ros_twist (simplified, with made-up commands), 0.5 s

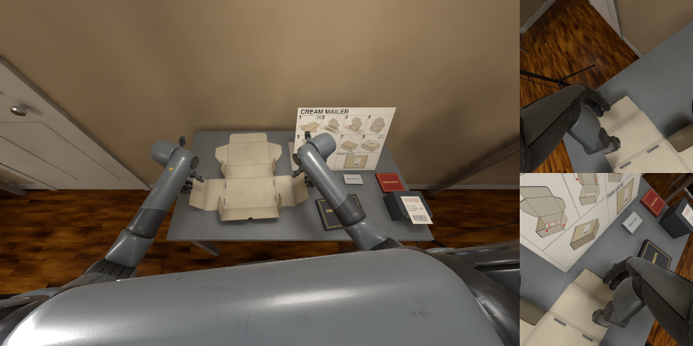R 479 -226 879, 3 53 -84, -5 -84 -54, 53, tips 17 12 124, 27 83 124, 6 79 124, -16 81 121. L 500 230 879, -2 -53 -85, -3 -85 53, 52, tips 17 -12 124, 27 -82 125, 6 -80 124, -16 -81 121. Base. Head -6 58. Camera 117 -7 1524, 53 -5 -85, -10 -99 0

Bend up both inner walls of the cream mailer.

right_twist: {linear: {x: 0.004, y: 0.081, z: 0.026}, angular: {x: -0.01, y: 0.00, z: 0.01}}
right_gripper: {position: 0.051}
right_thumb: {thumb_x: 0.000, thumb_y: 0.000, thumb_z: 0.000}
right_index: {index_x: 0.000, index_y: -0.002, index_z: 0.002}
right_middle: {middle_x: 0.000, middle_y: 0.009, middle_z: 0.002}
right_ring: {ring_x: 0.000, ring_y: 0.000, ring_z: 0.000}
left_twist: {linear: {x: -0.003, y: -0.082, z: 0.024}, angular: {x: 0.00, y: 0.00, z: 0.00}}
left_gripper: {position: 0.051}
left_thumb: {thumb_x: 0.000, thumb_y: 0.000, thumb_z: 0.000}
left_index: {index_x: 0.000, index_y: 0.002, index_z: -0.001}
left_middle: {middle_x: 0.000, middle_y: -0.010, middle_z: 0.002}
left_ring: {ring_x: 0.000, ring_y: 0.000, ring_z: 0.000}
cmd_vel: {linear: {x: 0.000, y: 0.000}, angular: {z: 0.000}}
head: {pan: 0.00, tilt: 0.00}
